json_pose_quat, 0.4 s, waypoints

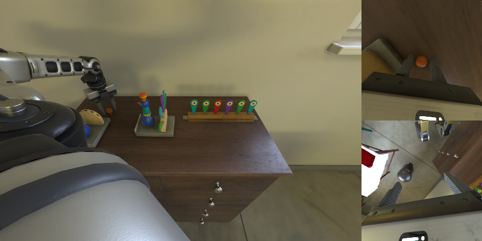R 280 -195 352, 0 0 -100, 0 100 0, 110. L 227 659 26, 0 0 -100, 100 0 0, 43. Base. Head 45 44. Camera 99 58 445, 52 51 -69, 70 -71 0
{"right": {"position": [0.280, -0.195, 0.352], "rotation": [0.001, 0.000, -1.000, 0.000], "gripper": 0.110}, "left": {"position": [0.227, 0.659, 0.026], "rotation": [0.001, -0.709, -0.706, 0.000], "gripper": 0.043}, "base": [0.000, 0.000, 0.000], "head": [0.777, 0.763]}

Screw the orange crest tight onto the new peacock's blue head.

{"left": {"rotation": [0.000, -0.709, -0.705, 0.000], "gripper": 0.016}, "head": [0.775, 0.763]}
